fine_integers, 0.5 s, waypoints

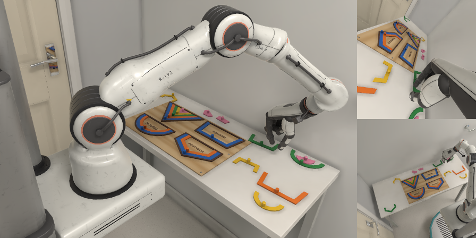R 682 -171 64, 10 -1 -100, 18 98 1, 6, tips 22 47 176, 22 86 178, 9 62 105, -14 57 94, -30 56 84. Base. Camera -235 -553 690, 62 60 -51, 71 -70 3
68174,-17081,6398,2770,30335,50,574,2151,4688,17636,2203,8630,17835,882,6156,10511,-1417,5680,9364,-3035,5570,8444,0,0,0

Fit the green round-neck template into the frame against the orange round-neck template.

71353,-25825,5198,2690,29892,-221,485,2168,4695,17637,2161,8618,17832,841,6089,10457,-1426,5723,9364,-2992,5574,8443,-2,1,-2
